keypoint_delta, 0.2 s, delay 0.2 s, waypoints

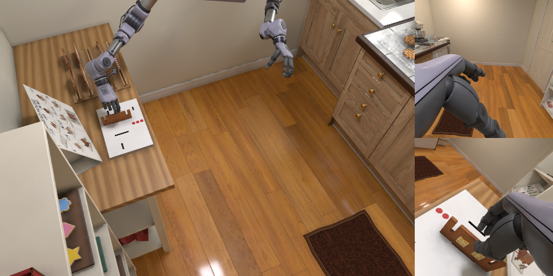R -469 1317 1129, 5 99 -15, 51 -15 -85, 19, tips 15 30 124, 22 64 125, 5 64 126, -11 40 66, -27 38 59. L 329 1181 1255, -36 72 -59, -65 25 72, 96, tips 15 12 123, 26 -105 124, 5 -106 125, -16 -106 122, -40 -102 103. Base. Camera 1425, -1 81 58, 100 1 0

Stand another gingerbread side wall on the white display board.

R514487528492498478513492485t500499500i500501500m500499499r500500500l500500500 L499500500501500500503500501 B500501500
